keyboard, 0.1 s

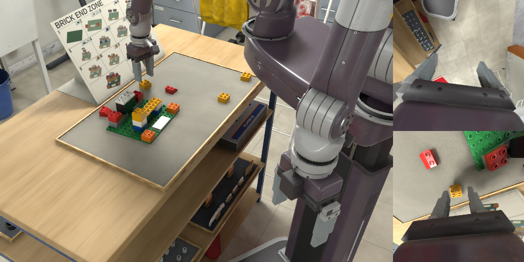R -174 766 1267, 1 100 -2, -69 0 -72, 43. L 185 572 480, 0 100 0, 49 0 -87, 94. Base. Camera 832, 1 62 78, 100 -1 0

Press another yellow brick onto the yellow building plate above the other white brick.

R> f3 w3
